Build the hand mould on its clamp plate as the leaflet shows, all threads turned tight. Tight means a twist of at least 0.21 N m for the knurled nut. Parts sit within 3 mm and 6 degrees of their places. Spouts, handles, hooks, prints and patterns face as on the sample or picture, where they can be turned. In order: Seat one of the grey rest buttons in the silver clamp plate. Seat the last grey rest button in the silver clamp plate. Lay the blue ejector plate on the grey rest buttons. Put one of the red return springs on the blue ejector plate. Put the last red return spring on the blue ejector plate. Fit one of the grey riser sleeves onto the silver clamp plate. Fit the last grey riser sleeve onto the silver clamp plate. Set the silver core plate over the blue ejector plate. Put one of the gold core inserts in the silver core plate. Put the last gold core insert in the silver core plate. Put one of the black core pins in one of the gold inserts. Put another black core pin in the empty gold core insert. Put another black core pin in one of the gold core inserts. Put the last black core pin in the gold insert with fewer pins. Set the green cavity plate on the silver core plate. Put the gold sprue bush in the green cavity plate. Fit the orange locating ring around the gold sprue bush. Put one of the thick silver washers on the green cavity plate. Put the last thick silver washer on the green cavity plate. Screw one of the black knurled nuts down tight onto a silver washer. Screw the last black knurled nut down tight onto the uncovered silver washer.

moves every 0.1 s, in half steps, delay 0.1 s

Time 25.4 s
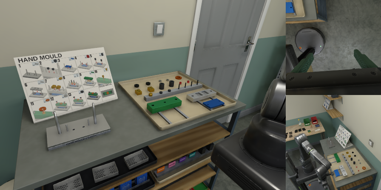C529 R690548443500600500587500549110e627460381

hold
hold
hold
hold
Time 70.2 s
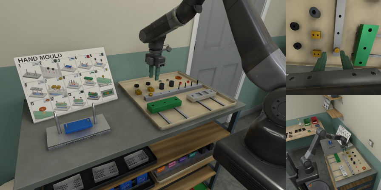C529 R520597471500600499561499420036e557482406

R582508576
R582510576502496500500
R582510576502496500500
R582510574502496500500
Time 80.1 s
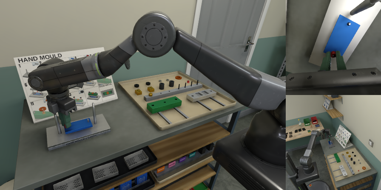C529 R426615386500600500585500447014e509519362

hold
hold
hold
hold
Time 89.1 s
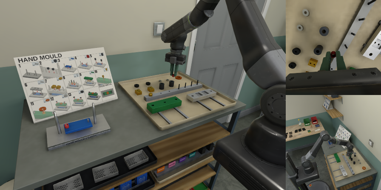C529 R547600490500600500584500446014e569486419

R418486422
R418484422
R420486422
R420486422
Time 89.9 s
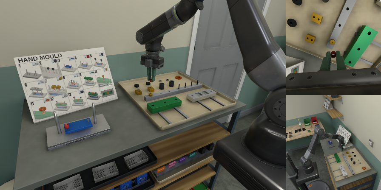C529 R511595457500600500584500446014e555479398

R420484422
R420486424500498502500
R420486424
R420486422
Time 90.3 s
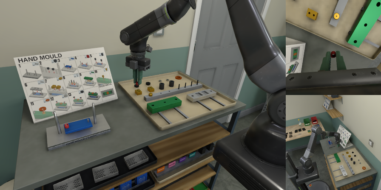C529 R494592441500600501585500447014e548479389

R420484422
R420486424
R420486424
R422486422
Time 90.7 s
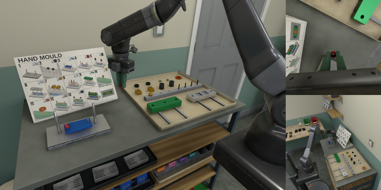C529 R476589425500600501585501447014e541481380

R422484422
R422486424
R420486424
R424494426
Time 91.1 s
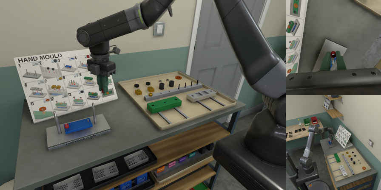C529 R459586408500600501585501447014e534486372

R442528442
R464568464
R484596484
R496598494
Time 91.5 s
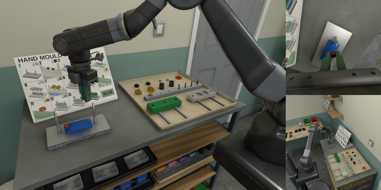C529 R446593396500600501585500447014e525494367

R504578498
R504550500500500500500
R504522500
hold
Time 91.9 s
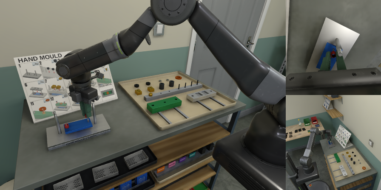C529 R445610395500600500585500447014e519502367

hold
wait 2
R504498500
hold
R504498502
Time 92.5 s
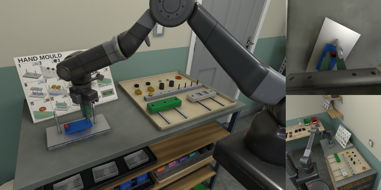C529 R445611395500600500585500447014e519502367

hold
hold
hold
R504506498
R504514498
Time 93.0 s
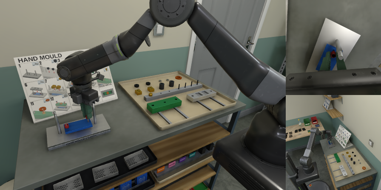C529 R445611396500600500585500447014e519502367

R502520498
R502518498
R502510498
R502502498500500502511
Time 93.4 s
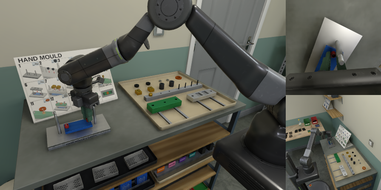C529 R445615396500600500585500447014e518504367

hold
hold
hold
hold
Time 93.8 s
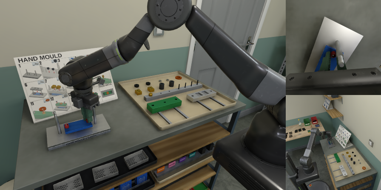C529 R445615395499600500585501447024e517504367

hold
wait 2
R502482500
R502462500
R504432500
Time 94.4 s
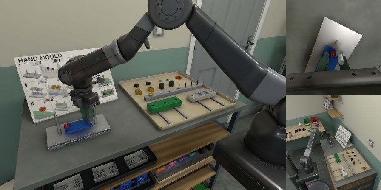C529 R445613395499600500585501447025e518504367

R504408500
R504392502
R510396510500500500527
R534428534
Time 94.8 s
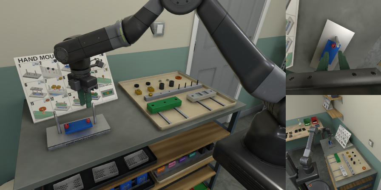C529 R446594396499600500585501447025e524496367

R556462562
R570490578
R574502582
R574508582
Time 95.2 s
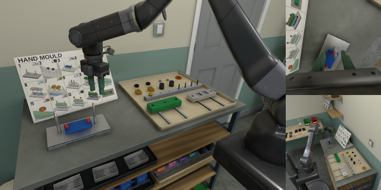C529 R457587409499600500585501447051e532488372

R574510582
R574508582
R576508582500500498500
R574508582
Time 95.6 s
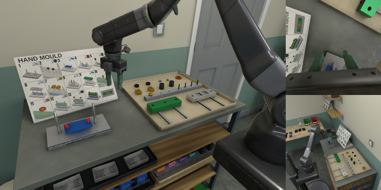C529 R472589427499600500585501447052e538484381

R574508580
R574508580
R574508582
R574510582
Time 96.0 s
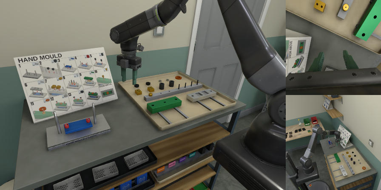C529 R487591444500600500585500447052e544483390

R574510582
R574508582
R572506582
R572508580
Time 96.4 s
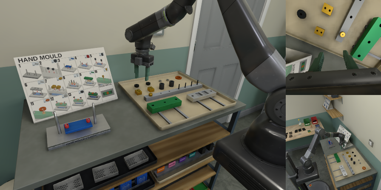C529 R503594462500600500585500447052e550484400

R574508580
R574508582
R574508582
R574512580500502500500
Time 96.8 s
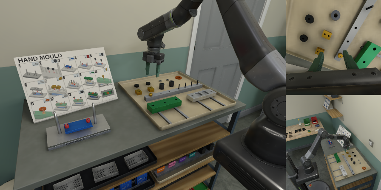C529 R518596480500600500585500447052e556486410

R570520578
R558542566
R544562548
R526558526
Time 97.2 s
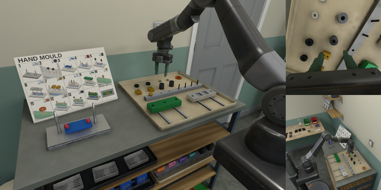C529 R531603495500600499584500446052e561493422

R510540508
R502520500
hold
hold
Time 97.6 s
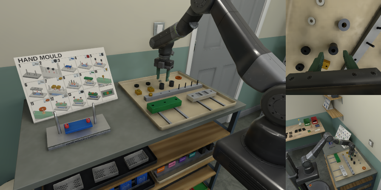C529 R534611498500600499584500446052e560498427

hold
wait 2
R498498496
hold
hold
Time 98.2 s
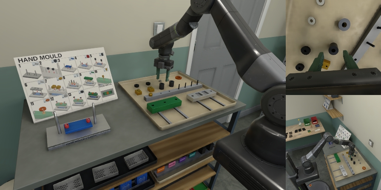C529 R533610497500600500584500446052e560498426

hold
R502508498
R504518498
R504530498502500500500
R502534500
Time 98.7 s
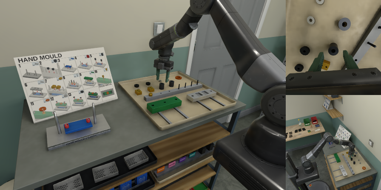C529 R533612497500600500584500446052e560499427

R500530498
R500520498
R502508498
hold
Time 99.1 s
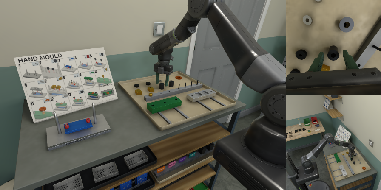C529 R533619497500600500584500446052e559502429

hold
R500498498500500500460
R500498498500500500460
R500498498500500500460
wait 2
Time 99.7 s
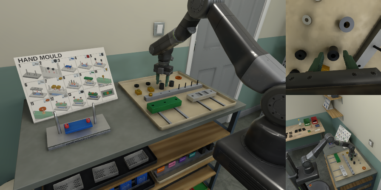C529 R533619497500600500584500446046e559502429

R502498498500500500465
hold
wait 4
R500484500
R500464498
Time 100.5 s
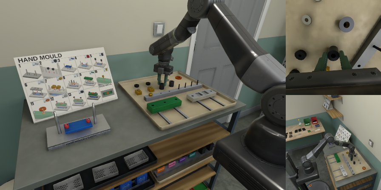C529 R533619497500600500584500446031e559502429

R492434490
R482414478
R462418458
R444438440
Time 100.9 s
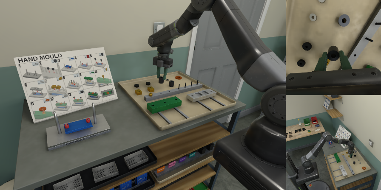C529 R531605494500600500584500446031e560496424

R430462428
R426476424
R424482422
R426484420
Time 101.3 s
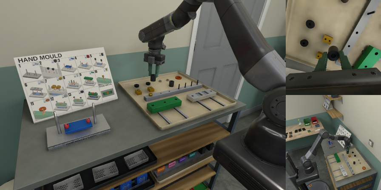C529 R516598479500600500584500446031e556489413

R426484422
R426484422
R426482422
R426482422500498500500
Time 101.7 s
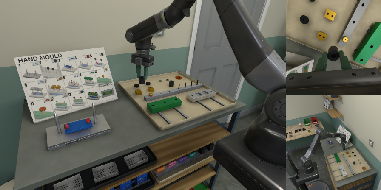C529 R499595463500600500584500446031e549486403

R426482422
R426484422
R426482422
R428482422
